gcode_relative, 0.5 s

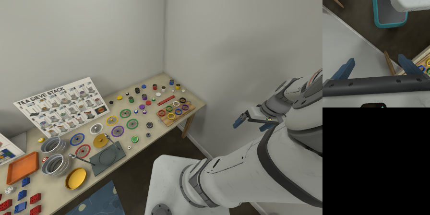R 303 -214 277, 0 0 -100, 0 100 0, 110. Base. Head 8 51. Camera 1 160 731, 62 9 -78, 14 -99 0

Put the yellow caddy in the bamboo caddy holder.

G91 G1 X1.0 Y1.7 Z0.4
M100 (base) 35.0 1.5 3.7
